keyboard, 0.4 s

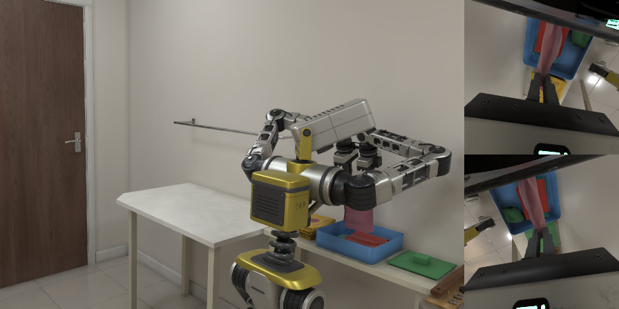R 568 347 1609, 25 94 23, 69 -34 64, 7. L 497 346 1682, 25 94 24, -69 34 -64, 8. Base. Camera 649, 1 16 99, 100 -4 0

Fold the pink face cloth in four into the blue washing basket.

R> f12 s16 k4 e1 j5 x2 L> d2 f11 s13 k5 e1 j5 x2
